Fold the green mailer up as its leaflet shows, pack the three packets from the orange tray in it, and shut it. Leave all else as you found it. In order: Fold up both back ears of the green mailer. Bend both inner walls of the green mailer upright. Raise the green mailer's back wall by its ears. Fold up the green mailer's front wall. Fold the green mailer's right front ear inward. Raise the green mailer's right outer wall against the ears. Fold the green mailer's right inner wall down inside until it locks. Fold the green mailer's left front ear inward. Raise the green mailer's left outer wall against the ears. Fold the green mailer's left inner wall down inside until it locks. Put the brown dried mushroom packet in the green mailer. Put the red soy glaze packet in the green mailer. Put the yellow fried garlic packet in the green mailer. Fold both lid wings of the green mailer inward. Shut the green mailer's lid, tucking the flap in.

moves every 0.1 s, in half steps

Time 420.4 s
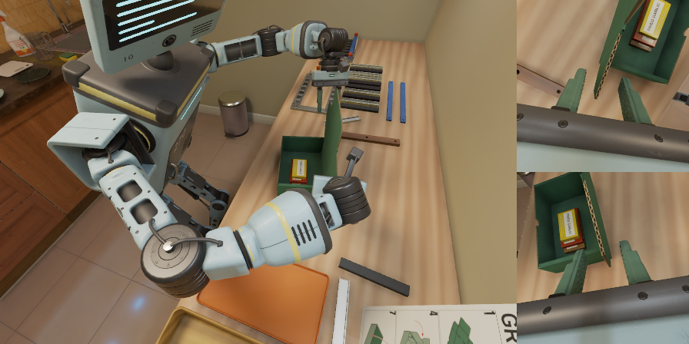C549 R544633357511567573598502483044e465598288 L555629431498591458400499501044e508599511

R500500500500500500460 L500500500500500500460
R500500500500500500466 L500500500500500500460
hold
hold
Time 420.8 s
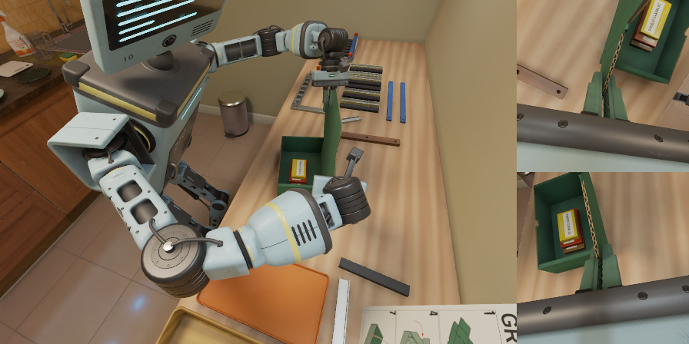C549 R544633357511567574598502483003e465598288 L555629431498591458400498501003e508599511

hold
R500500500500504500500 L500500500500498500500
R498500500500516500500 L500500500502490500500
R496500501498530501500 L499500498502480500500
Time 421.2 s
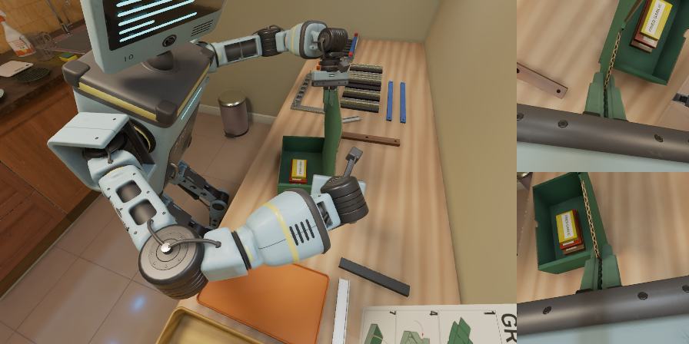C549 R544633357515567573597502478002e463598287 L555629431499591458400498498002e508599511

R495500503498536501500 L499502498502474500500
R495502503498536501500 L499502496502470500500
R499502504498536501500 L503502495502468500500
R503502505500536502500e480468489 L506502493502466500500
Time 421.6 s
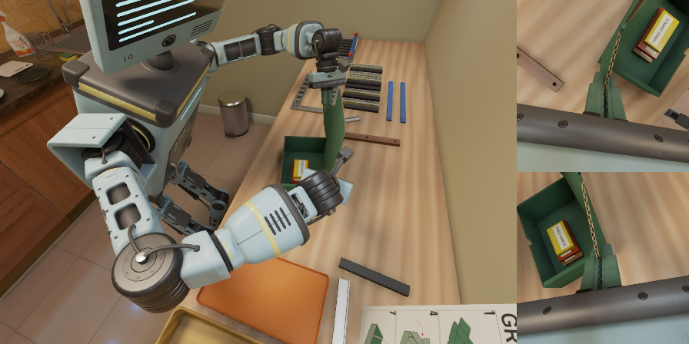C549 R543633358534567566588502452002e457595282 L555629430508591459403498477002e507599513

R505502505500538502500 L506502491502464500500
R505502503498538501500 L506502491502466500500
R505502505500536502500 L507504489502466500500
R509504506500536502500 L509504490502466500500
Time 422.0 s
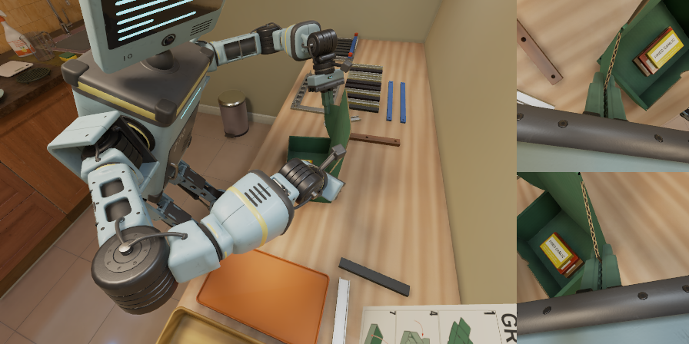C549 R544633358551568554572502430002e454587282 L556629428518591463412499453002e507597512

R510504509500536502500 L511504488502466500500
R508504508499536504500 L511504488502466500500
R508506508499538504500 L511504488502466500500
R511506507500538502500 L511506488500466500500
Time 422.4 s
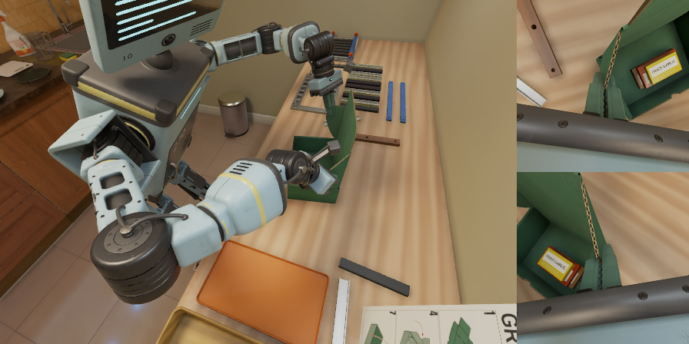C549 R546633360564567537550501413002e457582284 L558629426528591469427499432002e508596509

R513508507500538502500e528496521 L512506486500466498500
R513510507500538500500e535498525 L512508486500466498500e510492478
R511510507500538500500 L512508486499466498500e507490479
R513512507500538500500 L509508488499466498500
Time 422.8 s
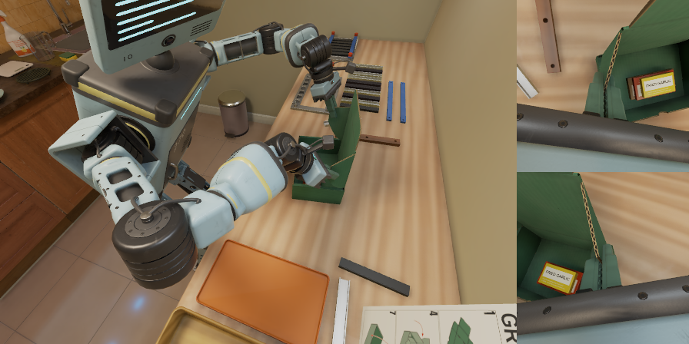C549 R548633362574565519525499403002e463582289 L560629423537590477446501416002e510594505

R511512507500538498500 L507510487499466496500
R507514506501538496500 L502510490498466493500
R502516507501538494500 L498512491496466491500
R501518506502536492500 L498512491494466490500
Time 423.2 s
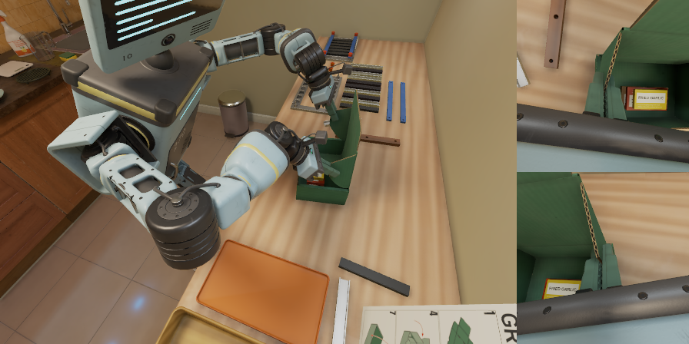C549 R549633364581559498499499400002e471584297 L560630420548586485468501405002e511594501

R501518506502536492500 L496512493494466490500
R499518506502536490500e538512546 L494514492494468490500
R493522502502528484500 L490518498494476484500
R488528499498516477500 L484524504494486476500
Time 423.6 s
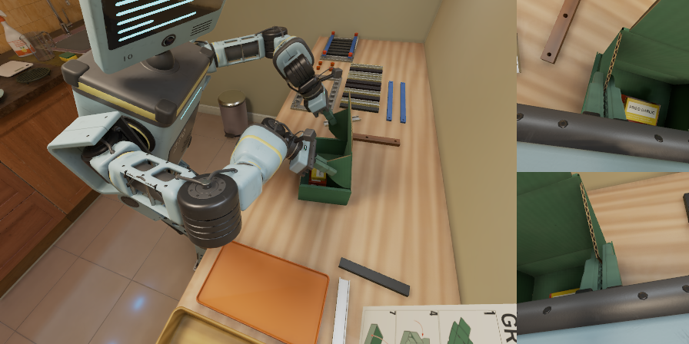C549 R548635367586548481478502403002e479587305 L559632418560579492488499401002e512596498

R484530496495508472500 L482526508495494470500
R485530494495504470500 L481528510496498468500
R487530493493502469500e509536513 L483528510496500468500e495522521
R488530491491500469500e509534513 L485528511498502467500
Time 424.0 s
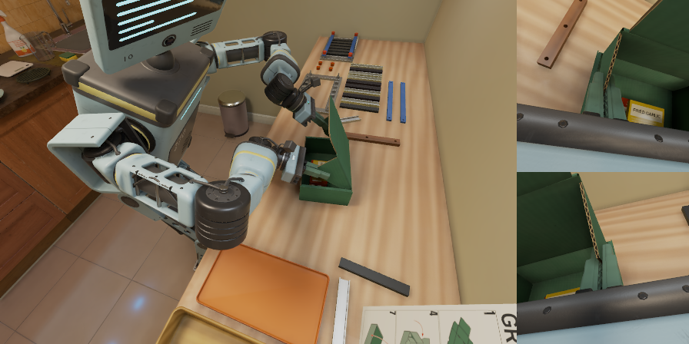C549 R545640368595524480478503402002e481595308 L554637418579561489488497401002e511601502

R488530491491498471500 L487528511498504467500
R488528491491498471500 L487526511499504469500e499492504
R492520492494500482500e501538502 L491516510498502481500e500470498
hold
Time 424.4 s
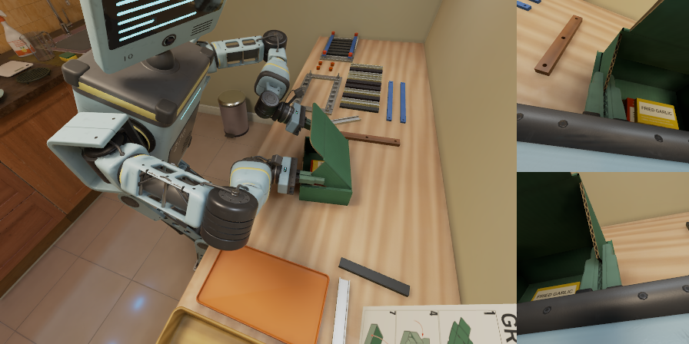C549 R542644368599503484484501401002e482602310 L551642420589542484483500401002e511600503

L501500504
hold
L500500500500500500500
hold
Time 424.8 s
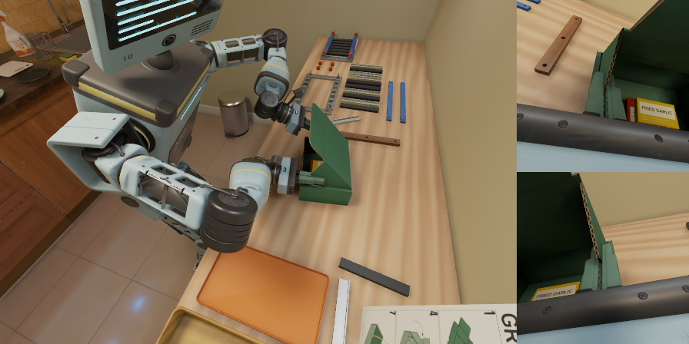C549 R542644367599503484484501401002e482602310 L551642419589542484483500402002e511600502

hold
hold
L500500500500500500500
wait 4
L502500500500500500530
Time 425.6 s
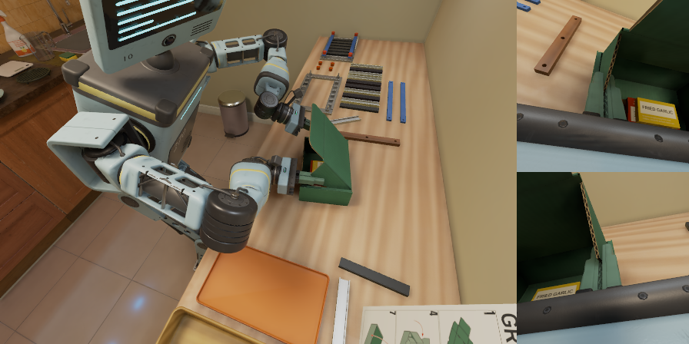C549 R542644367599503483483501401002e482603310 L551642419589542484482501402002e511600502

hold
L500500500
hold
hold
hold
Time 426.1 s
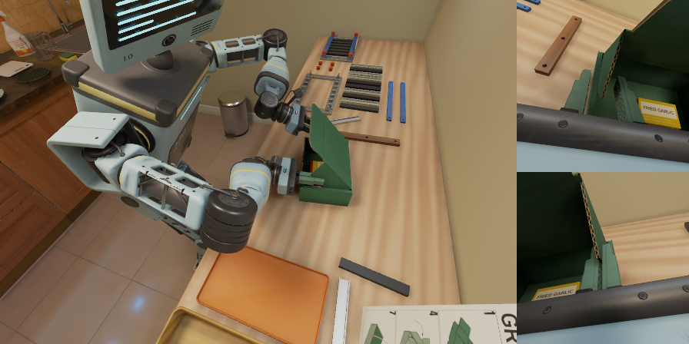C549 R542644367598503483483501402002e482603310 L551642419589542484482501402032e511600502

L487492503498498501500
L462476511
L456466518503506503500
L468466521511516505500
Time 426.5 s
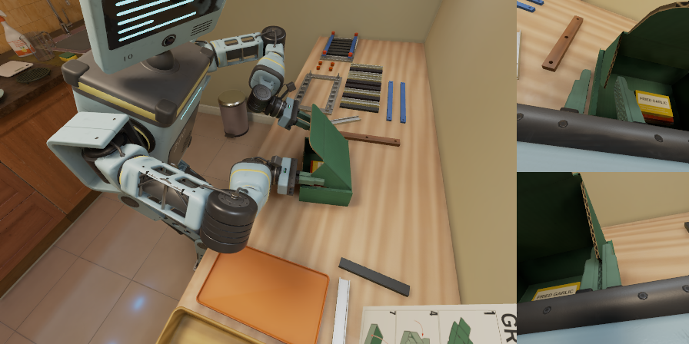C549 R542644367598503483483501402002e482603310 L544637422588544482480501402032e510598505

L484468523518522509500e478454548
L494470525522524512500e473450553
L500472525522526512500e468456556
L502474523522528512500e465458549
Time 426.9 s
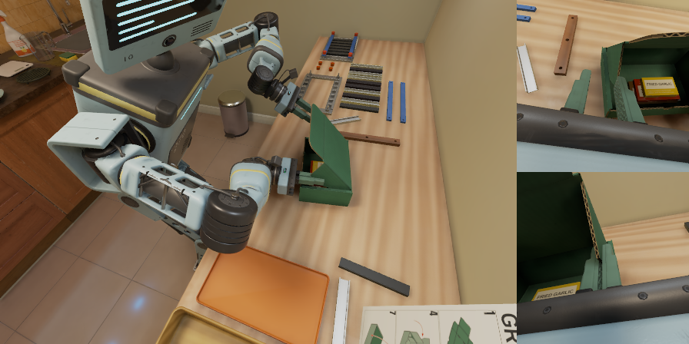C549 R542644367598503483483501402002e482603310 L543630427580554475462514409032e504589516

L506470518524528512500
L511470513524528512500
L519472507524528512500
L527468500522526510500
